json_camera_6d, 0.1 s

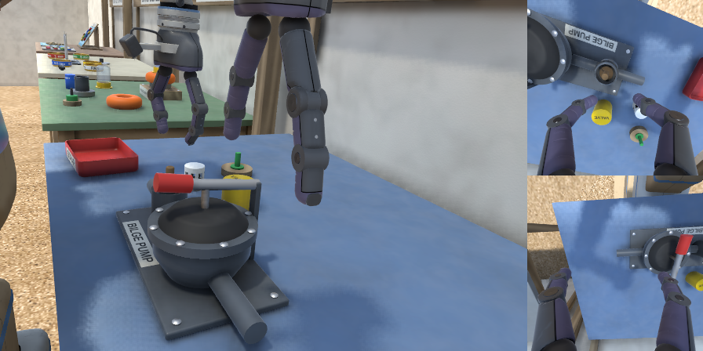R -1 -22 306, -10 93 34, -39 -35 85, 126, tips 0 -74 146, 0 74 147. L -137 -72 613, -10 93 35, -75 -30 59, 52, tips 0 35 146, 0 -34 146. Base. Camera 305, 10 -93 -34
{"right": {"position": [-0.001, -0.022, 0.306], "rotation": [-0.914, 0.050, -0.403, -0.394, -0.351, 0.849], "gripper": 0.126, "thumb": [0.000, -0.074, 0.146], "index": [0.000, 0.074, 0.147]}, "left": {"position": [-0.137, -0.072, 0.613], "rotation": [-0.656, 0.200, -0.728, -0.748, -0.299, 0.592], "gripper": 0.052, "thumb": [0.000, 0.035, 0.146], "index": [0.000, -0.034, 0.146]}, "base": [0.000, 0.000, 0.000]}

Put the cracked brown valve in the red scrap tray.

{"right": {"position": [0.000, -0.021, 0.306], "rotation": [-0.914, 0.050, -0.403, -0.394, -0.353, 0.849], "gripper": 0.126, "thumb": [0.000, -0.074, 0.146], "index": [0.000, 0.074, 0.147]}, "left": {"position": [-0.140, -0.054, 0.590], "rotation": [-0.651, 0.200, -0.732, -0.752, -0.298, 0.588], "gripper": 0.053, "thumb": [0.000, 0.036, 0.146], "index": [0.000, -0.035, 0.147]}, "base": [0.000, 0.000, 0.000]}
